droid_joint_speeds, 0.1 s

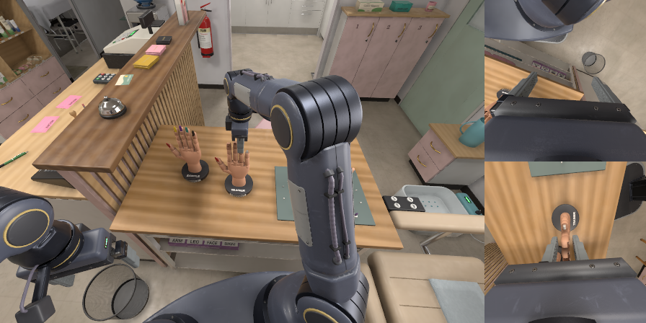R joints -36 39 -38 78 4 70 -68, 528 -153 239, 0 0 -100, -95 32 0, 29. L joints -32 -22 -6 128 -20 84 31, 221 214 292, 0 0 -100, 0 100 0, 110. Torso joints 547. Camera 47 -21 738, 63 -18 -76, -27 -96 0

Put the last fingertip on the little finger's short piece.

[-0.05, -0.09, -0.01, -0.15, -0.05, 0.24, 0.03, 0.74, 0.00, 0.00, 0.00, 0.00, 0.00, 0.00, 0.00, 0.00, 0.001]
